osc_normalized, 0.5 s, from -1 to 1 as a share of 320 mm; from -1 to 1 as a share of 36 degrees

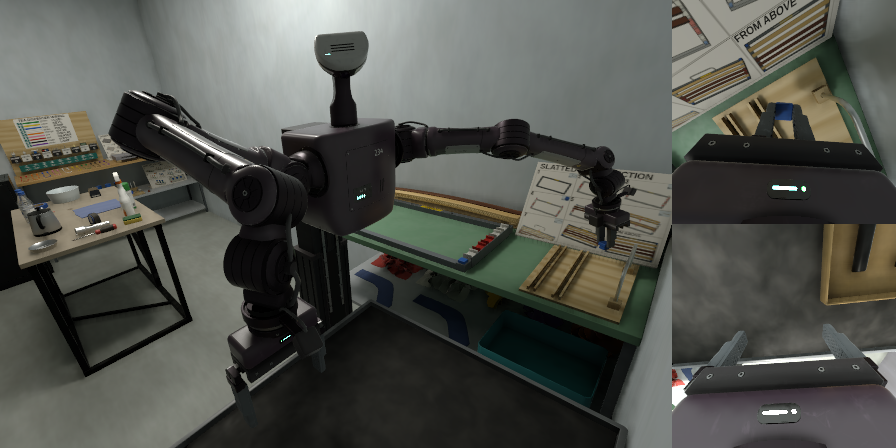R 387 -476 1042, 0 0 -100, 0 -100 0, 110. L 579 618 885, 14 21 -97, 84 -55 0, 24. Base. Camera 708 -632 1441, -69 60 -40, 68 72 -9

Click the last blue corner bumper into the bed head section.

[0.000, -0.001, -0.001, 0.000, 0.000, 0.000, -1.00, -0.258, 0.054, 0.027, 0.001, -0.001, -0.397, 1.00, 0.000, 0.000, 0.000]
